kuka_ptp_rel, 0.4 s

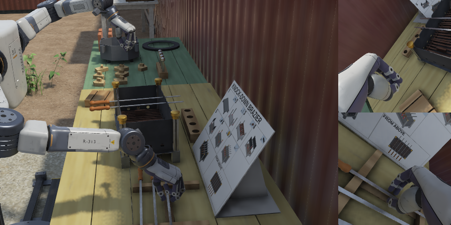R joints 62 68 -77 83 65 -42 27, 609 -459 34, -1 0 -100, 100 -5 -1, 12, tips 15 34 125, 24 61 125, 7 60 126, -10 41 66, -21 39 59. L joints 119 73 -103 112 93 -64 16, 521 302 293, 0 0 -100, -91 42 0, 0, tips 13 -43 121, 23 -49 125, 5 -50 125, -10 -42 60, -21 -40 55. Torso joints 654. Base. Camera 501 -1454 732, 11 91 -39, 99 -12 -2

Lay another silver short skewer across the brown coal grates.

R: PTP_REL {A1 -0.35, A2 -0.16, A3 -0.05, A4 -0.32, A5 0.01, A6 0.63, A7 0.01}
R: GRIP(0.0)
R: SET_thumb({thumb_x 0.1, thumb_y 4.9, thumb_z -0.3})
R: SET_index({index_x 0.1, index_y -7.1, index_z 0.2})
R: SET_middle({middle_x 0.0, middle_y -5.3, middle_z -0.1})
L: PTP_REL {A1 -0.03, A2 -0.04, A3 -0.02, A4 -0.06, A5 0.01, A6 0.03, A7 -0.02}
